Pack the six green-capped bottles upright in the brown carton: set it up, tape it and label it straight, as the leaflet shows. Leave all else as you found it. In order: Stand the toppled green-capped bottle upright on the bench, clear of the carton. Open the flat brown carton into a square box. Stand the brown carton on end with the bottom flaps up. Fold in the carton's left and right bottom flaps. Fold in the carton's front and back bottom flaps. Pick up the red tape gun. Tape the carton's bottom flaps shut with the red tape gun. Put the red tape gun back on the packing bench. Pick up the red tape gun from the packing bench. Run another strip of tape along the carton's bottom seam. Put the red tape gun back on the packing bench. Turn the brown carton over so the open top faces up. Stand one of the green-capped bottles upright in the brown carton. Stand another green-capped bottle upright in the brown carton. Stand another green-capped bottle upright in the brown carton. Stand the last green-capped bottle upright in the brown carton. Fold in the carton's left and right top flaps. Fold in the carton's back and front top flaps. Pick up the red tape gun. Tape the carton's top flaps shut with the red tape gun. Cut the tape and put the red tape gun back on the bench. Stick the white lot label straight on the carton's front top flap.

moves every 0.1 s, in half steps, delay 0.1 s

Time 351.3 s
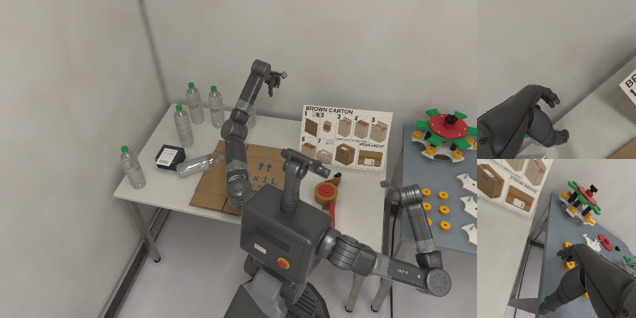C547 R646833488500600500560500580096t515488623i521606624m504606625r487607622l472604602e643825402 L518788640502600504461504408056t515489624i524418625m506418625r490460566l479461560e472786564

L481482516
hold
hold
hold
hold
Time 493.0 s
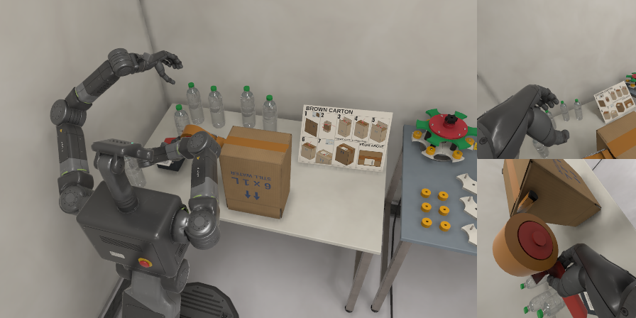C547 R415789557522502598568572483015t520536623i519568626m503563626r487558622l473559609e450740492 L424699552551585511470530410057t515489625i521417625m504417625r488416621l473414609e329712515

hold
Ri501478493
hold
R505496497 L504498495
L505498494
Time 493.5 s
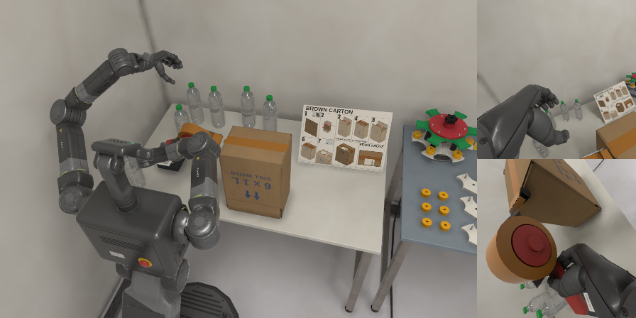C547 R415789556521503598568571483015t518534624i521566626m504563626r487559622l473559609e450740492 L425699552551585511470530410057t515489625i521417625m504417625r488416621l473414609e329712515

R505496497i499481493m501489495r501492497l499500500
R503496497498500499500 L504498495
hold
L504500495t500502500i500498500m500498500r500498500l500498501
L527518489499504502500t500508500i500492500m500492500r500493500l500496500
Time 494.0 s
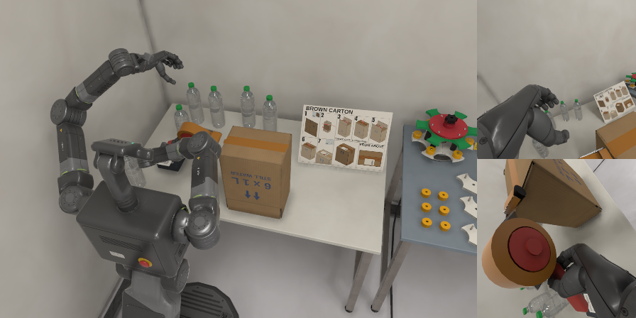C547 R415789556521503598568571483016t517533624i521565626m504562626r487559622l472559609e451740492 L425699551551585511470530410057t515489625i521417625m504417625r488416621l473414609e329712515

L559544479493510505500t500513500i500487500m500487500r500488500l500493498
L580560470489512507500t500514500i500487500m500487500r500487500l500491497
L585562470488512505500e551514514
L581560472489512507500e553512511
L577560471489514507500l500498499e556518511
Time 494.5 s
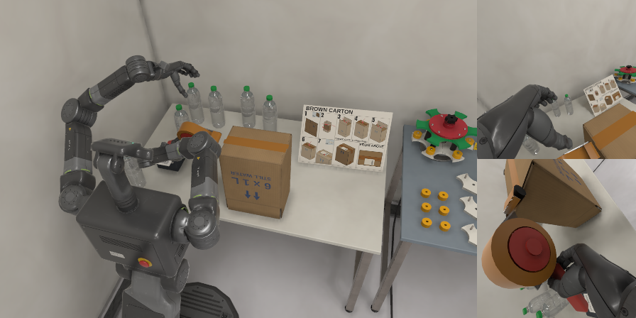C547 R416789556521503598568571483016t517533624i521565626m504562626r487559622l472559609e451740492 L440711547549587502462523410087t515504625i521402625m504403625r488402621l472404606e338714518

L578560469489514507500e560522509
L579560472490512505500e563522506
L583560470490512505500e566524503
L580562470488512505500e567526501
Rr502491496l501500500 L576562472489512504500
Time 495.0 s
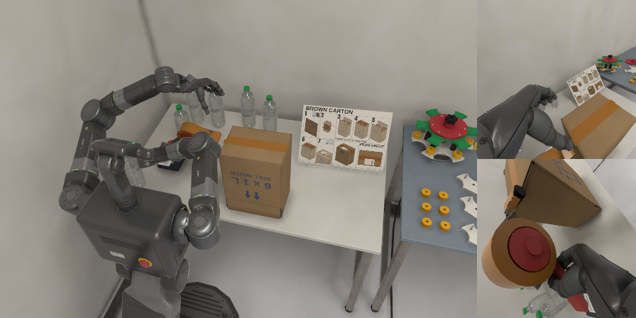C547 R415789556521503598568571483016t517533624i521565626m504562626r487559622l472559609e450740492 L460728540543590487450512414089t515505625i521401625m504402625r488401621l473403606e355719520

L567570476490510505500l499498499
L550578482495508503500
L530586486496504502500
L512596492e497548510
L502598494500500500500
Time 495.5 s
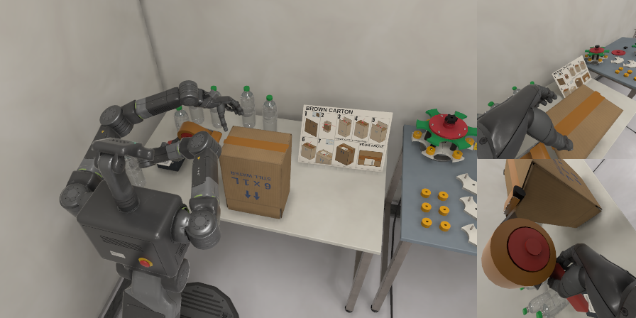C547 R416789556521503598568571483016t517533624i521565626m504562626r488559622l473559609e450740492 L475748535538590477443503418089t515505625i521401625m504402625r488401621l473403606e367729521

L500590497
L500576497
L500564497
L501554496
R511500496489498501500e517506501 L500534497
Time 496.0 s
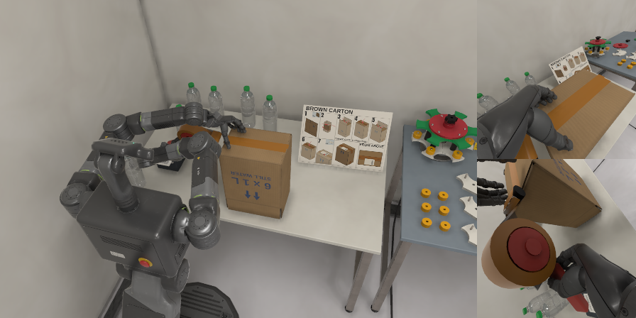C547 R415789556521503598568571483016t517533624i521565626m504562626r488559622l473559609e450740492 L476771534538590477443503418089t515505625i521401625m504402625r488401621l473403606e365741523

R521508497478494505500e547514500 Lr498501501
R528510498477492512500e561524499 Lr497504502
R525510498486492517500e557530498 Lt499498500i500501500r496503502
R515506497496496523500e555536494 Lt499493501i500504501m499502500r497503502
R508506496504498527500e545542493 Lt500490502i500505501
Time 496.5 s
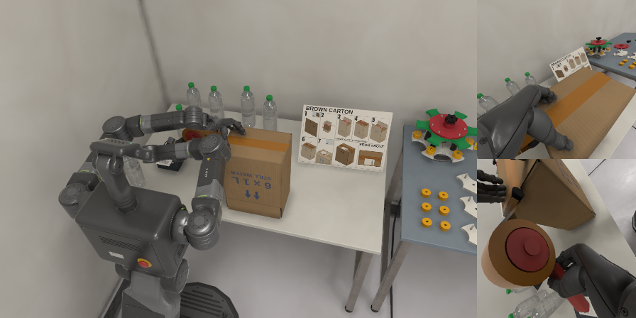C547 R419792556516518597564573476016t517533624i521565626m504562626r488559621l473559609e461744492 L475772535539590479443506418089t515506625i521402625m505401625r490399620l473403606e364742523

R508504496508500531500t491529487i499483494l498499500e545536491 Lt500491502m500502500r497503501
R511506496510500532500e542516491 Lt500493501i500501500
R513504498511500533500i499487496m501491496r501491496e539504491 Lt499494501
R511506496511502530500e540506489
R510514495508502522500t498533487i500492497m501493497l501498499 Lt499496500
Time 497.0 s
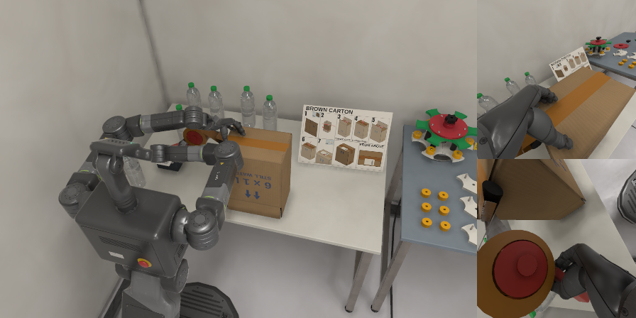C547 R420794555510515598541589482016t510528625i521559624m504560625r488560622l471561610e473751490 L475772535539590479443505418084t516504625i521406626m505403625r490397620l472403606e364742523

R508524496 Li500499499
R507528498t503534487i500494498m500494498r501490495l502495499 L504520495t499497500m499500500
R507530498 Li500498499
R507530498t504534487 Lt499498500i500498500
R507530498t505534487r500491496l502494499
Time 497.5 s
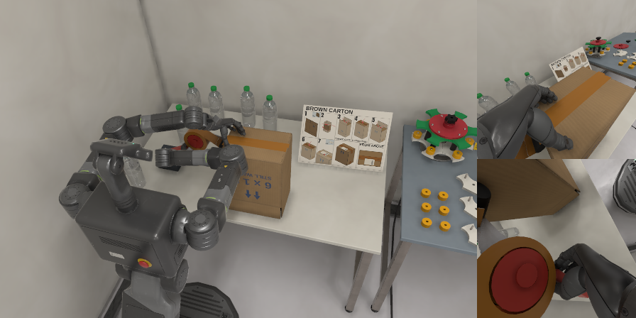C547 R421800555509513599533593484016t508528625i521558624m505560625r488562621l471563610e476756489 L475772535539590479443506418085t516504625i521405625m504403625r490397620l472403606e364743523

R507530498t506534487r500492496 Lt499499500i500499500m500499500
R507530498t506534487
R507530498t507534487
R505530497 Li500499500
R503518497498500490500t508535487r501493497e487516500 Lt499500500
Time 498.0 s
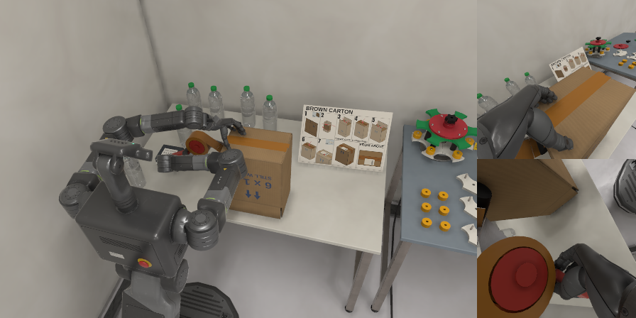C547 R421808555509513599533593484016t509528625i521558624m505560625r487562620l471562610e475761489 L475772535539590479443506418086t516504624i521403625m505402625r491397620l472403606e364743523

R497502500494500476500e468516504
R493492502490502468500t508534486e456516505
R490492502489502467500t506533487i499490497m500493497l502497499e454518505 Lt499498500i500502500m499502500r497511502l500505502
R490492502490500468500i499487495l502499499e455518504 L502514494t499491501i500506501m499503500
R492494501492500472500e460518501 L502504494t499483502i500509501m499505500
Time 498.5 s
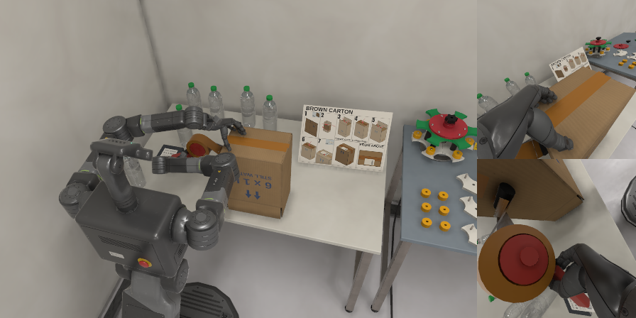C547 R419810556513517598552583479016t515532624i521564626m505562626r487560620l472559609e466765489 L476772535539590479443506418087t516505624i521402625m505403625r491398620l472404606e364743523

R494492500495500481500t501528488i500482493m500490496 L501476496t500475501i500512501m500507500r497511502
R497496497498500490500 L500442497t500480500i500511500m500507500r497510501l499499500
R497488497502500501500 L501408496t500486498i500509500m500506500r499507500l499501500e506448492
R497478495504500511500t496526489i499478493r500498499l499501500 L500392494t500486496i500512498m500511499r500507500l500504500
R498464496508500522500 L497390495t499511499i500499499m500505500l500502500
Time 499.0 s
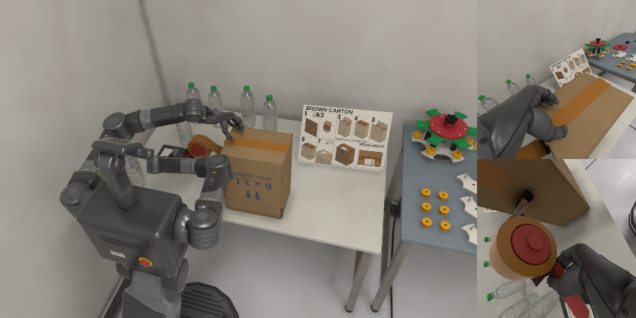C547 R418810557515519597562575476016t519534624i521568626m504562626r488557619l473558608e461767490 L476762535538590477443503418049t516479625i521418626m504412625r488411621l472410609e366736522

R500458497509500526500 L494404498l500502500
R501474498504500517500t494526489i501477492m501490495 L496450499l500501500
L498484499
hold
Rt492525489r501499500 L498498499501500498500
